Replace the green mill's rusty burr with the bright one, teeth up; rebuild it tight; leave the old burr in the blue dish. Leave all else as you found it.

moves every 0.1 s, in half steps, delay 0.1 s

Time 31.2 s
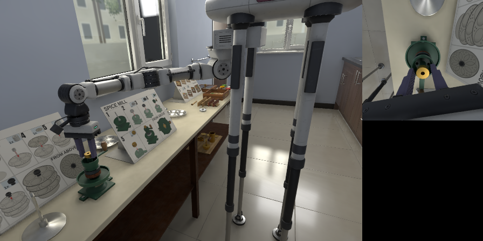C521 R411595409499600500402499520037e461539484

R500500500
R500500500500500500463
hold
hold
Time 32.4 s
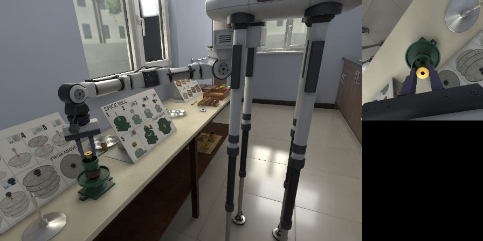C521 R411595409500600500418500442027e461538485

R498500499499386502500
R498500499497388501500
R498500499497388501500
R498500499497386501500e497494501
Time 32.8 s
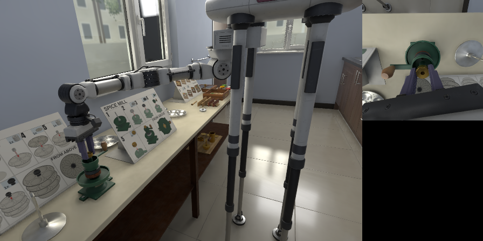C521 R411595409500600500486500401027e461538485

R498500499497386501500
R499500497497388501500
R499500497497388501500
R499500497497386501500e498494499
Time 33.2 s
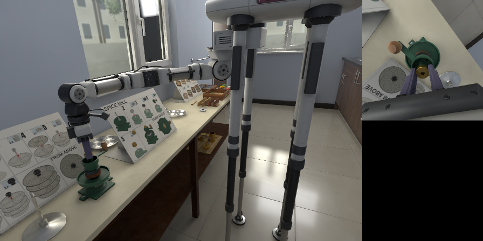C521 R411595409500600500563500422027e461538485

R499500497498386499500
R499500497498386499500
R499500497498386499500
R499500497498388499500e501492498
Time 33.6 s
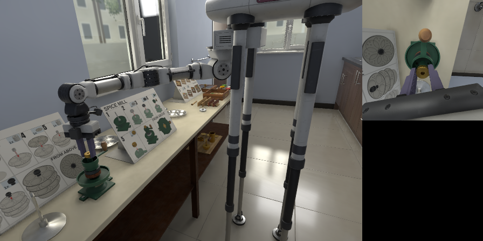C521 R411595409500600501600500493027e461537485

R499500497498388499500
R499500497498386499500
R501500498498386499500
R502500497498386499500e502500501
